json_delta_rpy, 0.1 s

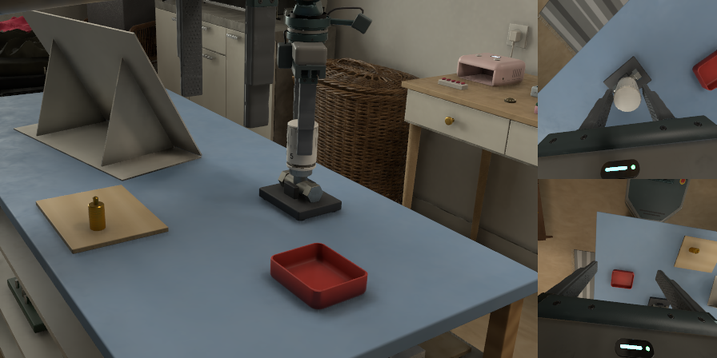R 484 -198 274, 0 0 -100, 0 100 0, 128. L 766 27 116, 0 0 -100, -51 -86 0, 64. Camera 138 -801 457, 52 77 -37, 83 -55 3

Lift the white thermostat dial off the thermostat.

{"left": {"rotation": {"roll": 0.0, "pitch": -0.1, "yaw": -12.2}}}
